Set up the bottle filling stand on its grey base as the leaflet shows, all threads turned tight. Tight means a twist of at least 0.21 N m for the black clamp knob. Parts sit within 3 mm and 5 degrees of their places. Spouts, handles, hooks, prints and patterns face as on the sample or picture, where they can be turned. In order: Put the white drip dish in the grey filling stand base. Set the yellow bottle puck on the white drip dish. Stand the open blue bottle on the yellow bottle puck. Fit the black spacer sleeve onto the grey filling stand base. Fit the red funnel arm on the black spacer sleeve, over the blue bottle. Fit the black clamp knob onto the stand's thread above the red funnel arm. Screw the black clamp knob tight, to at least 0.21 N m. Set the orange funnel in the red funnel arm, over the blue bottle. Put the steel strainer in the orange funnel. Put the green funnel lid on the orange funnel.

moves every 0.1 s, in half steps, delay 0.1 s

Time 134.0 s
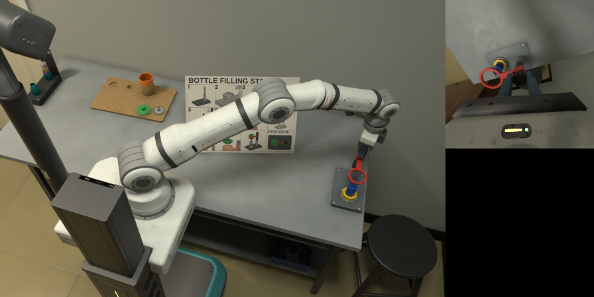C551 R620767458500600500555500584028e534683436

R501498502500540500500
R501498502500536500500
R501498502500536500500
R501498502500540500500
R501498502500562500500
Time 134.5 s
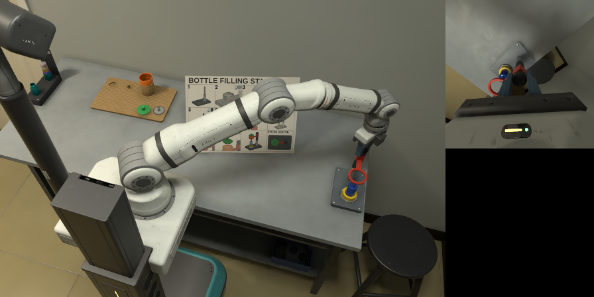C551 R620767458500600500582500558028e534682436

R501498502498588501500
R501498502499602503500
R501498502501600502500
R499498503501578502500
R498498501500554500500
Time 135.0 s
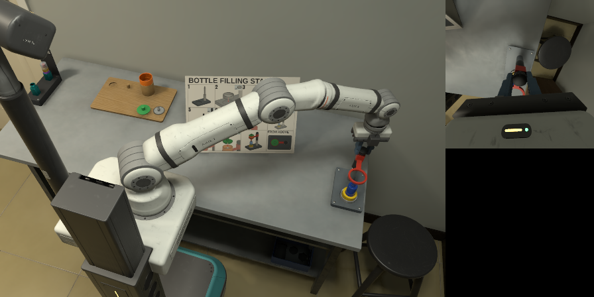C551 R621767458500600500600500491028e534682436

R498498501500540500500
R498498501500536500500
R498498501500536500500
R498498501500540500500
R498498501500562500500
